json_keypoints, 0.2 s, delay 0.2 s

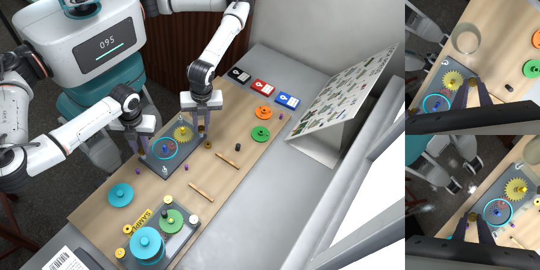R 323 -85 77, 0 0 -100, 79 62 0, 26. L 407 118 77, 0 0 -100, 68 73 0, 24. Base. Camera 820 -324 909, -38 42 -82, 73 68 0
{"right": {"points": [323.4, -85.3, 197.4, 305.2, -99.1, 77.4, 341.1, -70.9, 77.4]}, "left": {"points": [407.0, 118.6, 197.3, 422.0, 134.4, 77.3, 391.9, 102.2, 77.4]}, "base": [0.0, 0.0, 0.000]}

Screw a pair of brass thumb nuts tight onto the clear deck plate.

{"right": {"points": [324.0, -85.7, 195.6, 295.7, -96.3, 75.6, 352.2, -74.5, 75.6]}, "left": {"points": [407.1, 118.6, 195.3, 431.9, 134.1, 75.3, 382.1, 102.5, 75.4]}}
